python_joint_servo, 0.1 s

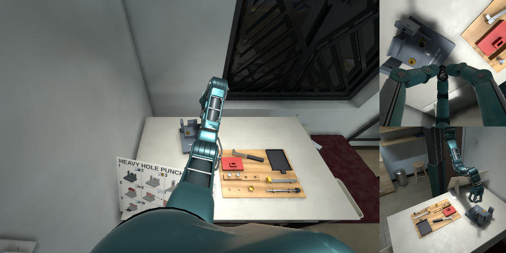R joints 40 51 67 14 -86 157, 541 -362 235, -7 0 -100, -97 25 7, 13, tips 0 -15 152, 13 7 152, -13 7 152. Torso joints 725. Base. Head -26 50. Camera 100 -34 816, 57 -29 -77, -44 -90 0
arm.servo_j([0.703, 0.898, 1.177, 0.252, -1.494, 2.739])
arm.gripper.move(0.013)
arm.move_thumb(0.000, -0.015, 0.152)
arm.move_index(0.013, 0.007, 0.152)
arm.move_middle(-0.013, 0.007, 0.152)
torso.move(0.725)
base.move(0.000, 0.000, 0.000)
head.move(-0.461, 0.874)

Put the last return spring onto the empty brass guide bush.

arm.servo_j([0.704, 0.898, 1.178, 0.254, -1.494, 2.738])
arm.gripper.move(0.000)
arm.move_thumb(0.000, -0.009, 0.149)
arm.move_index(0.004, 0.001, 0.147)
arm.move_middle(-0.005, 0.002, 0.147)
base.move(0.000, 0.000, 0.087)
